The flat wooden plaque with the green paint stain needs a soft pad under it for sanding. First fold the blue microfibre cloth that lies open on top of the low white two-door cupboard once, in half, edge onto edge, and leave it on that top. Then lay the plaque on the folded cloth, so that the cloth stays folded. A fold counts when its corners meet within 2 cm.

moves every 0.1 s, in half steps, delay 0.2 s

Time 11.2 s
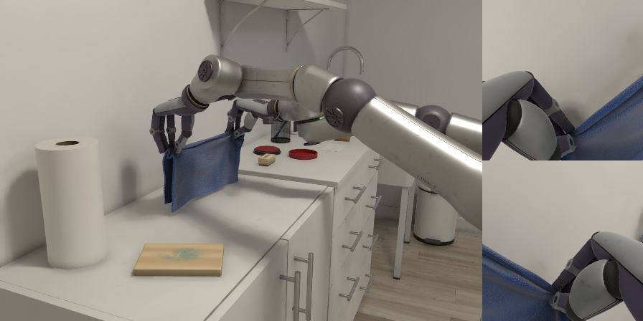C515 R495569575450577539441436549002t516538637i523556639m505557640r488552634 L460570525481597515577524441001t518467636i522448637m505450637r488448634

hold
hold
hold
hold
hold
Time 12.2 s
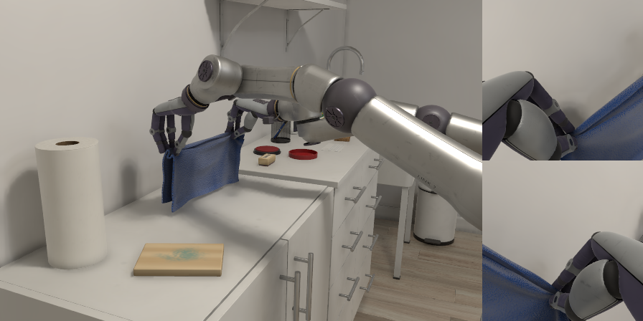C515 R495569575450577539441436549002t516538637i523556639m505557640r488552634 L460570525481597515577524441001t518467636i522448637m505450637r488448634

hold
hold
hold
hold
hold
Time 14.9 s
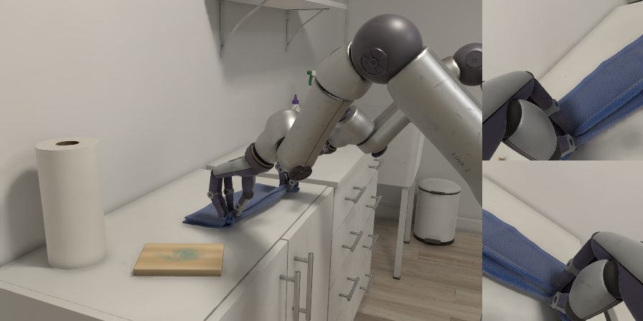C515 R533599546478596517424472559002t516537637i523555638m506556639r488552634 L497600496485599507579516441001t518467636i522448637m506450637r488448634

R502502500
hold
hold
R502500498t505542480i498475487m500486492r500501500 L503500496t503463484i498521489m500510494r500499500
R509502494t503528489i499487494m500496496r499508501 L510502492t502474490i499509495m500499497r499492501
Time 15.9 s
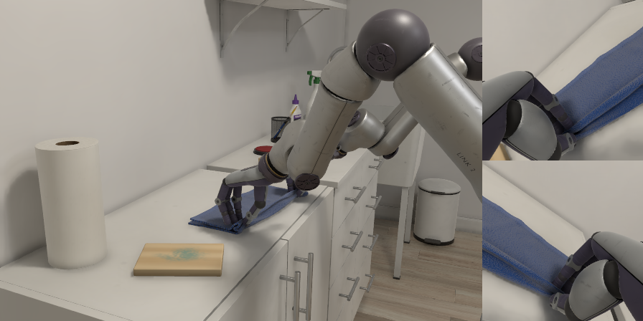C515 R538601542481597515423475559007t517539636i523562639m506563638r487565635 L503602492485598508579517442006t518463635i523440638m505440637r487433636

R543474468t500499500i500501499r500500499 L541472468497504495500t500501500i500498500
R535468477t500501500i500498500m500499500 L529452469491508494500i500501500
R527466487 L514438472487514493500t500499500
R522466494 L499442473483516494500
R520466500 L488450477483518494500
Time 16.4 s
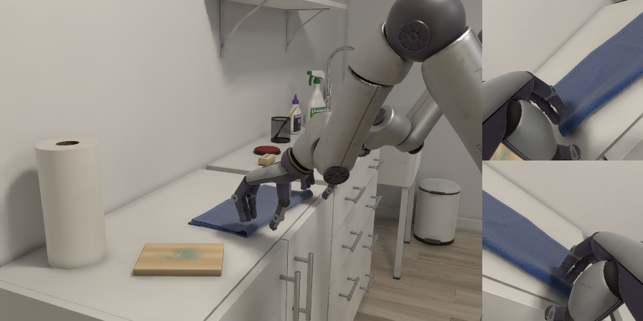C515 R551597533480597515423475559041t517523637i525580638m506580638r486580634 L515597482487599504579513440040t516477637i525420638m505420638r486420634

R522466504 L480460476482520496500
R524468505 L471470474484522499500
R525468507 L463478472484524499500
R523466509 L457486471486526497500
R524466513 L451494468488528498500
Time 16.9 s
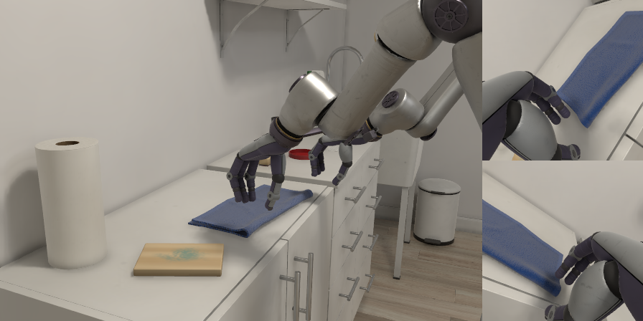C515 R556588533481597515423475559040t517523637i525579638m506580638r486580634 L512585475491599493569501427040t516477637i525421638m505420638r486420634

R524468513 L448500467490528498500
R524470515 L444504466495530497500
R524470515 L441510468497532495500
R524470515 L438516465501532494500
R523468517 L436522465506532493500
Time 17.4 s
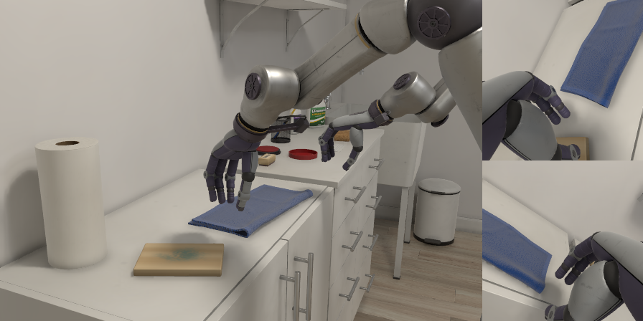C515 R563580535481597515423475559040t517523637i525579638m506580638r486580634 L499582467491599485549492413040t516477637i525421638m505420638r486420634

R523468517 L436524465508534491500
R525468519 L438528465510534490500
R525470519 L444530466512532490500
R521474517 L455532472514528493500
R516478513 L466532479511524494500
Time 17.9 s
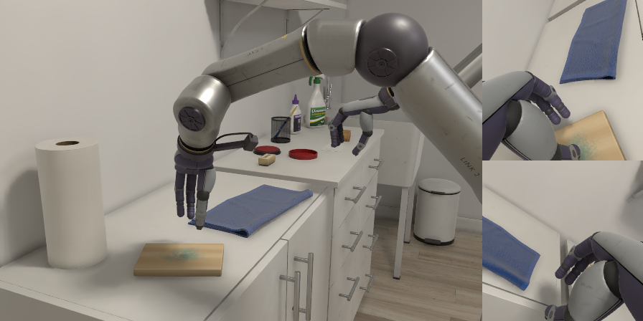C515 R570570540481597515423475559040t517523637i525579638m505580638r486580634 L481589457496600494516494402040t516477637i525421638m505420638r486420634

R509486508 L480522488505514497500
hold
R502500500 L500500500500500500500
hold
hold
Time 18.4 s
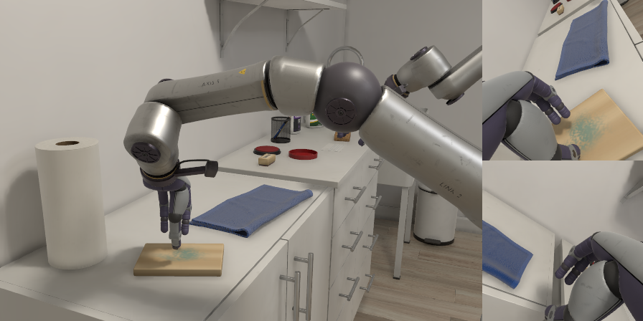C515 R574565543481597515423476559040t517523637i525579638m506580638r486580634 L473595452500600502499502400040t516477637i525421638m505420638r486420634

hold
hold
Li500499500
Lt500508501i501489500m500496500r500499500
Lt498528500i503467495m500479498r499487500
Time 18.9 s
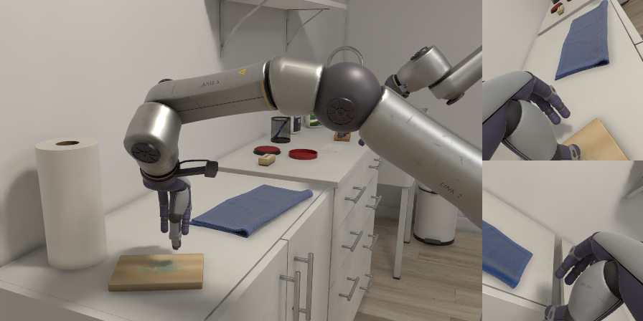C515 R574565543481597515423476559040t517523637i525579638m506580638r486580634 L474595452500600502499502400040t516477637i525421638m505420638r486420634

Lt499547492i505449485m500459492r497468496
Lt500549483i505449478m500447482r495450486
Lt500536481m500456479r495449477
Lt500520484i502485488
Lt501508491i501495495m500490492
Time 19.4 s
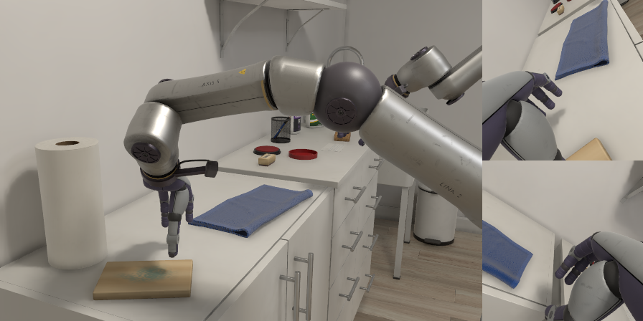C515 R574566543481597515423476559040t517523637i525579638m505580638r486580634 L474595452500600502499502400105t516521632i530370626m505380631r483389630

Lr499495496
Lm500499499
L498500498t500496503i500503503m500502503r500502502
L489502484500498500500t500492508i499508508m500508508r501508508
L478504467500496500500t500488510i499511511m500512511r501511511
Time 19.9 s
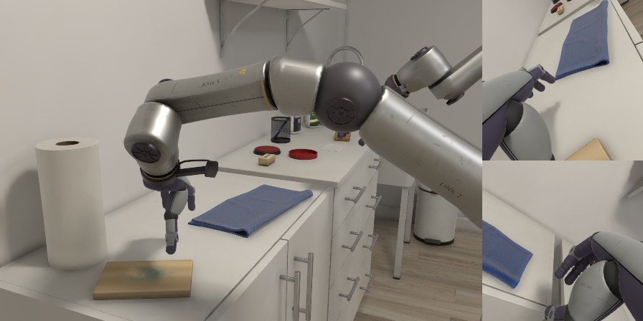C515 R574566543481597515423476559040t517523637i525579638m505580638r486580634 L474595452500600502499502400105t516540616i532355614m506355615r479355611

L470508455500494500500t500489509i499512511m500512511r501511510
L466510446500492500500t500492506i499507506m500506505r501506505
L463516441500492500500i500504501m500501500r501505504
L464522444500494500500t500505497i500503502m500503502r500502502
L472534458500496500500t500502498i500504503m500504503r500504503
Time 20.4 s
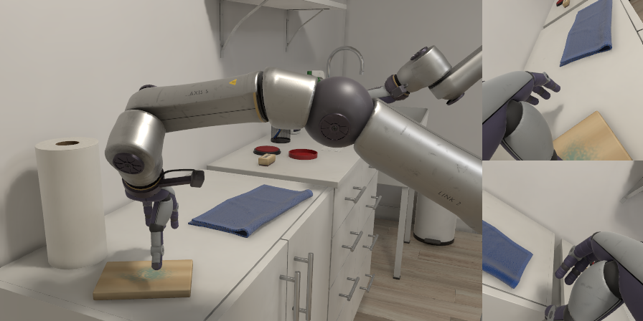C515 R574566543481597515423475559040t517523637i525579638m505580638r486580634 L467596442500600502504502400105t516526628i530369627m505368628r481368623

L483542474t500501499i500502503
L492540490t500497501i500502501
L498532498t500496502i500502500m500501500
L500518500t501487505i499509503m500506501
Lt500500501i500499500m500500501
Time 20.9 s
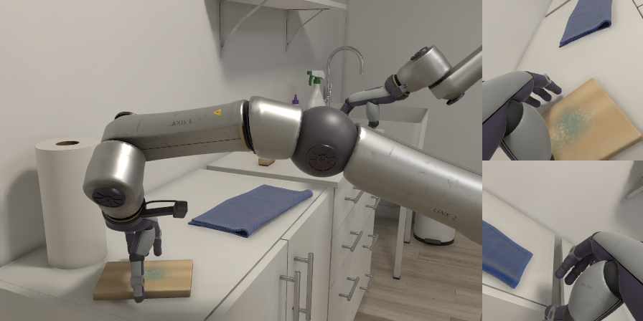C515 R574566543481597515423475559040t517523637i525579638m505580638r486580634 L461606434500600502507502400105t516526627i530373630m506372630r481372626

Lt500497501i500499500m500501500
Lt500491503i500503501m500502501
Lt500501500i500501501m500502502r500503502
Lt500498502i499505504m500506505r501508505
Lt500495504i499507505m500510506r501512507
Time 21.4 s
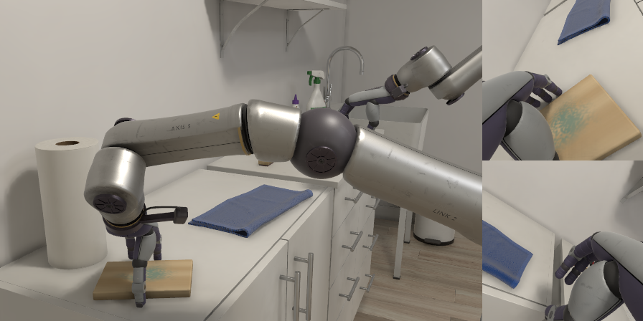C515 R574566543481597515423476559040t517523637i525579638m505580638r486580634 L461607434500600502507502400105t517516632i529378631m506375631r481372626

Li499510506m500511505r501511505
Lt500492503i500503501m500511502r501511503
Lt500490503i500497498m500510501r501510501
Lt500495501i501496497m500513500r501512500
Lt500492502i499507502m500502501r500501500
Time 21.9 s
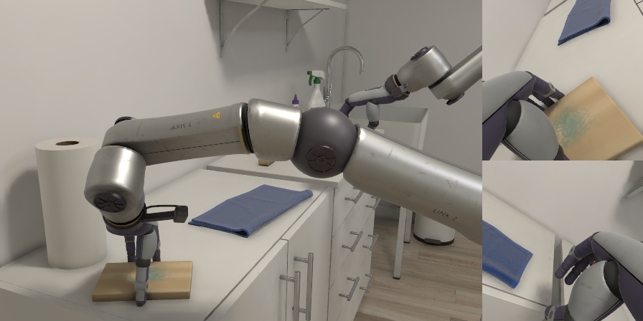C515 R574566543481597515423476559040t517523637i525579638m506580638r486580634 L461607434500600502507502400105t516513635i529383637m506387637r483387634

Lt500480504i499515505m500503501r500503501
Lt500470505i499519506m500505501r500501501
L500502502i499513503m500508500r500505501
L502492502t500468505i499519503m500513500
L503482505i499518503
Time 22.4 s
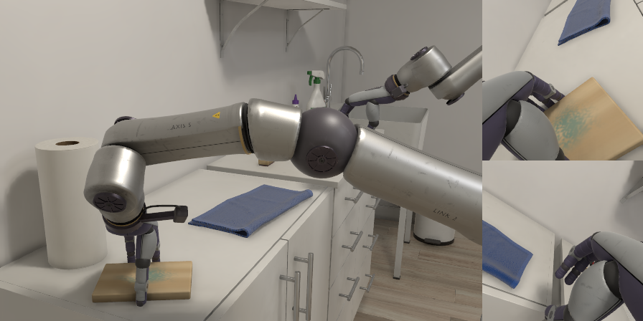C515 R574566543481597515423476559040t517523637i525579638m506580638r486580634 L461607434500600502507502400105t517512635i528386638m505389638r483389634

L506466509i499518503
L509458516i499516503
L512458523
L513464525
L509480518
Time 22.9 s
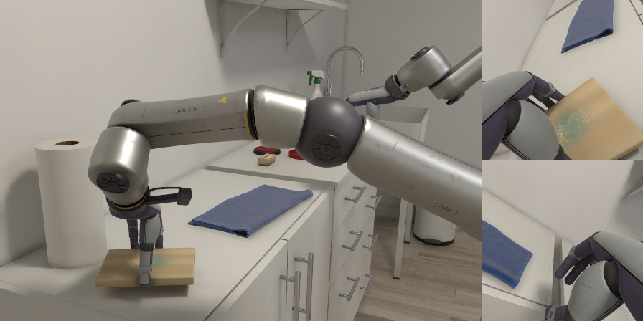C515 R574566543481597515423476559040t517523637i525579638m505580638r486580634 L463601436500600502507502400105t517513636i528388638m506390638r483389634

hold
hold
hold
L512494521500494500500
L524490544500486500500
L536488562500482500500t499468505i499516503
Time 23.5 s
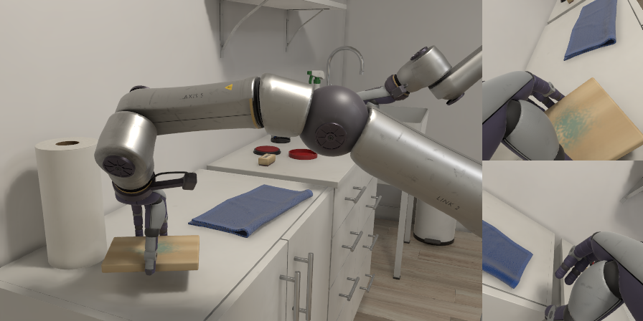C515 R574566543481597515423476559040t517523637i525579638m506580638r486580634 L464596439500600502507502400105t517513636i528388638m506390638r483389634

L539490571500480500500
L546488585500480500500
L548490587500480500500
L551492592502480500500
L551492592502480500500
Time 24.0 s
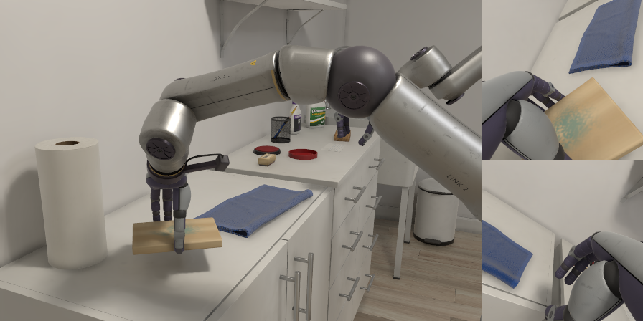C515 R574566543481597515423476559040t517523637i525579638m505580638r486580634 L474594456500600501523501403105t516513636i528388638m506390638r483389634

L549494590500482500500i500515503
L550496594500480500500
L550498594500480500500
L549498590500480500500
L551500592498480498500
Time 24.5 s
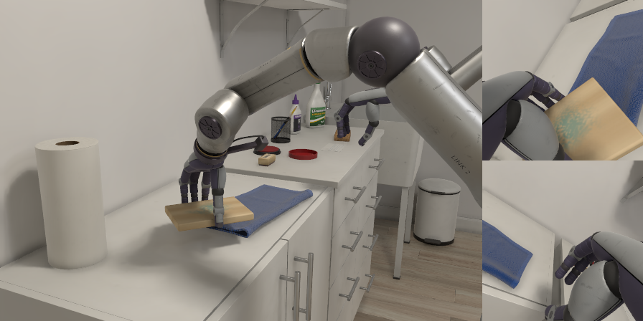C515 R574566543481597515423476559040t517523637i525579638m505580638r486580634 L486592479500600501539501408105t516513636i528388638m506389638r483389634

L549502591499480496500
L543504580500478498500
L536506564502476500500
L533506558502476502500t499468505i500515503r500505501
L534512564504472503500i500515503r500505501
